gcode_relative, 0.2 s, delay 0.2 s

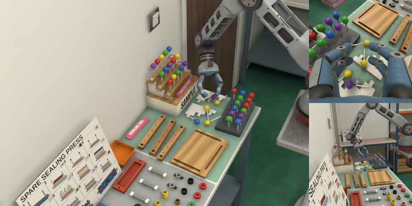R 707 70 110, -43 63 -65, 80 60 5, 35, tips 18 -26 147, 18 26 147, -18 26 147, -18 -26 147. Base. Camera 158 1352 1350, 41 -61 -68, -86 -51 -7

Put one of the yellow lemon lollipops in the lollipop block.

G91 G1 X1.8 Y2.1 Z-12.9 A0.1 B0.0 C-0.4 S34.9
